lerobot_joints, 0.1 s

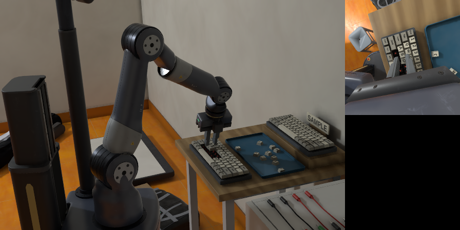R joints -36 25 97 24 54 -87, 353 305 53, -12 32 -94, 94 33 -1, 19. Torso joints 373. Camera 300 -1347 816, -4 93 -37, 100 2 -6
{"j1.pos": -36.0, "j2.pos": 25.5, "j3.pos": 97.2, "j4.pos": 24.2, "j5.pos": 54.5, "j6.pos": -87.0, "grip.pos": 17, "t1.pos": 373.0}

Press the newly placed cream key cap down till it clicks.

{"j1.pos": -35.8, "j2.pos": 25.3, "j3.pos": 97.0, "j4.pos": 24.1, "j5.pos": 54.8, "j6.pos": -87.0, "grip.pos": 6, "t1.pos": 373.0}
